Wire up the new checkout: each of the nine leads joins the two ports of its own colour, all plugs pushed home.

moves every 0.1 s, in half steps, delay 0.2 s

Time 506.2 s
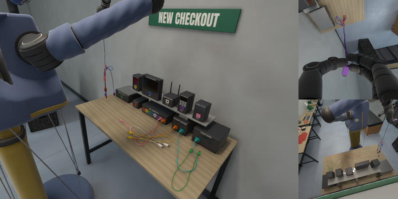C527 R408519595468583545411490455000t500486658i515504660m485512660e503476477

hold
hold
hold
hold
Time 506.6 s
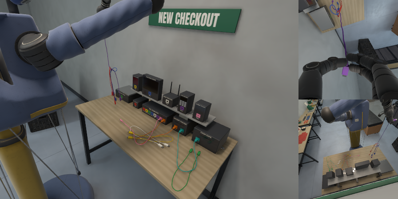C527 R408519595468583545411490455000t500486658i515504660m485512660e503476477

hold
hold
hold
hold
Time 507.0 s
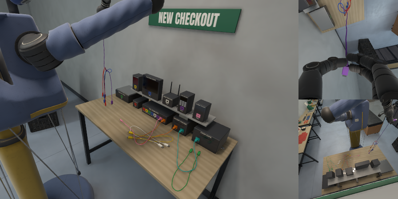C527 R408519595468583545411490455000t500486658i515504660m485512660e503476477

hold
hold
hold
hold
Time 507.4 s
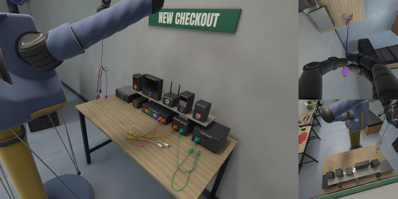C527 R408519595468583545411490455000t500486658i515504660m485512660e503476477

hold
hold
hold
hold
